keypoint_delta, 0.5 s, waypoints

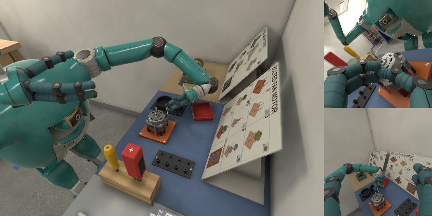R -196 174 334, 82 9 57, 55 16 -82, 126, tips 0 -75 146, 12 74 147, -12 74 147. L -14 478 543, -87 11 -48, -27 71 65, 0, tips 0 7 129, 12 -3 129, -12 -4 130. Base. Camera 1387, -4 66 75, 100 6 0

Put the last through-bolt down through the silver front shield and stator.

L497516498497493503501486497t500499499i500500500m500502499 B500500500
